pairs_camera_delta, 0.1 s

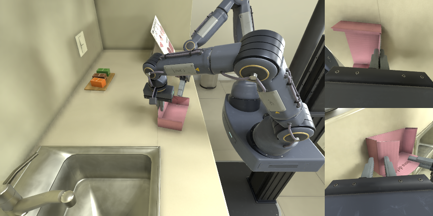R 85 -68 909, -23 97 0, -21 -5 -98, 25. L -7 -1 802, 7 62 78, -96 -16 21, 1. Base. Camera 555, 0 -80 -61

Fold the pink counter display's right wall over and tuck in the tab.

R: position x=-2 y=+10 z=-1 rotation rx=+7.6 ry=+1.4 rz=-1.8 grip=-1 | L: position x=+1 y=+2 z=+2 rotation rx=-0.2 ry=+0.1 rz=-0.1 grip=-1 | base forward=+0 left=+0 turn_left=+0.0
